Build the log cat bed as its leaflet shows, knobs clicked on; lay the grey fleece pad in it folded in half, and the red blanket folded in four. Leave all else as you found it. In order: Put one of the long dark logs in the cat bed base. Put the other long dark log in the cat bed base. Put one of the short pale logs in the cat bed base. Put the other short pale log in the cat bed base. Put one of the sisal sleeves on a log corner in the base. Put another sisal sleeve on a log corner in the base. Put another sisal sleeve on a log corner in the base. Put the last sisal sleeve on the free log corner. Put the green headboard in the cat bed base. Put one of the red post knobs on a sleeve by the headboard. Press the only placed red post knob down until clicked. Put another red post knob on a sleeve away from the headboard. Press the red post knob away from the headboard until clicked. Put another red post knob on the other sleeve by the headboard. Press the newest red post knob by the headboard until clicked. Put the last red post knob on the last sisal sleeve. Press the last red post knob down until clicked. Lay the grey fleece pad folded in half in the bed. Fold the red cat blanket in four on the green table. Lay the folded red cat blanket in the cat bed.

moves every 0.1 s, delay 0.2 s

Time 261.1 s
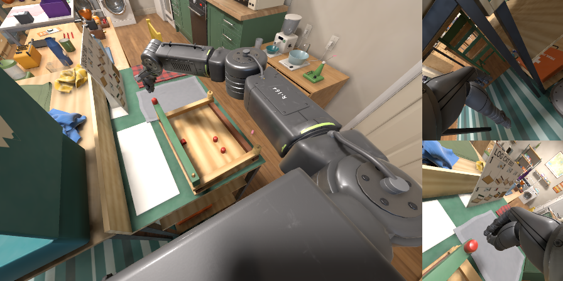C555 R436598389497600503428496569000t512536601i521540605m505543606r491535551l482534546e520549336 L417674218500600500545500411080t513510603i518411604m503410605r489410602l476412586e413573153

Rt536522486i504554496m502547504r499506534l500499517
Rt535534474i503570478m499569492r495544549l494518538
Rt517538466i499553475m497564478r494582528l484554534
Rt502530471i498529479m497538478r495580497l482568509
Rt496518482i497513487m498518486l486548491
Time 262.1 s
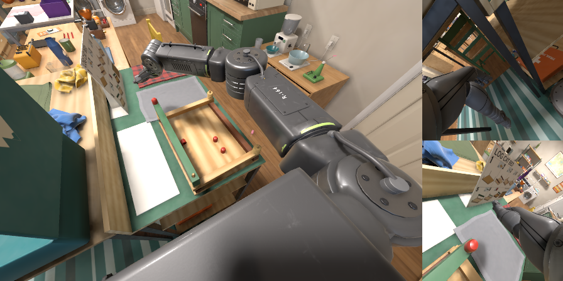C555 R436598389497600503428496569012t548583566i518604597m503612599r486613590l465597578e521549336 L417674218500600500545500411080t513510603i518411604m503410605r489410602l476412586e413573153

Rt478470495m501475466r503464459l509462465
Rt485482495i500491498l505488472
Rt493492498m500498494l503499491
Rt497498498i500498499m500500496r500500495l501500496
R502500499500500501500t499499499i500497499
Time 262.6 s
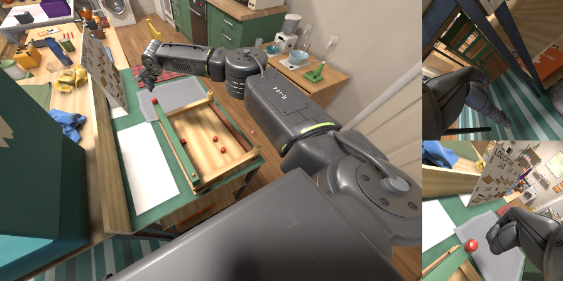C555 R436598389497600503428496569000t521539570i514543606m505536566r491534560l480532553e521549336 L417674218500600500545500411080t513510603i518411604m503410605r489410602l476412586e413573153

R502501498501500502500t499499499
R503501496502500504500t499499499i500501500
R504501494504500507500i500501500
R506501493505500510500t499500499
R507502491506500512500
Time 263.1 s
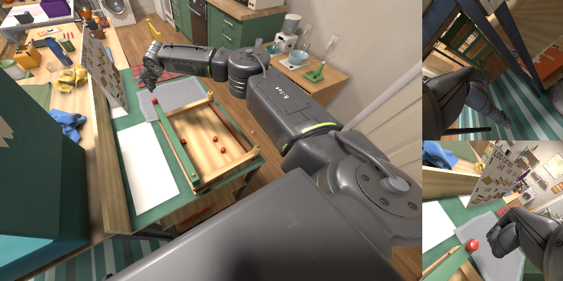C555 R437598388495600504428493569000t519537568i515539604m505536563r491534556l481533551e522550337 L417674218500600500545500411080t513510603i518411604m503410605r489410602l476412586e413573153

R507502490506499513500i500501501
R507502489506499513500e528505504
R506502490505499512500e523505503
R505503492504500510500
R503503494503500507500
